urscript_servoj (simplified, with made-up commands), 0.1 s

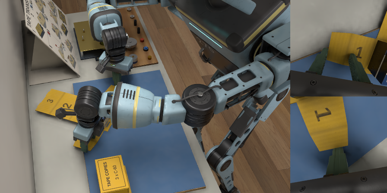R joints 113 40 -82 117 -93 96 41, 442 -152 24, -1 0 -100, 58 -81 0, 0. L joints 117 3 -82 44 -93 86 -14, 665 37 27, 3 -14 -99, -81 -58 6, 46. Torso joints 355. Base. Camera 969 807 1046, -40 -58 -71, -83 56 0
right: servoj([1.9781, 0.6949, -1.4354, 2.0491, -1.6287, 1.6689, 0.7225])
right: rq_move(255)
left: servoj([2.0483, 0.0604, -1.4360, 0.7714, -1.6168, 1.5057, -0.2461])
left: rq_move(148)
set_torso([0.355])
set_base([0.000, 0.000, 0.0000])

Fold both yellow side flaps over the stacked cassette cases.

right: servoj([1.9761, 0.6984, -1.4339, 2.0369, -1.6349, 1.6600, 0.6539])
left: servoj([2.0348, 0.1518, -1.4346, 0.9539, -1.6273, 1.4859, -0.0962])
left: rq_move(150)
set_base([0.000, 0.000, 0.0002])
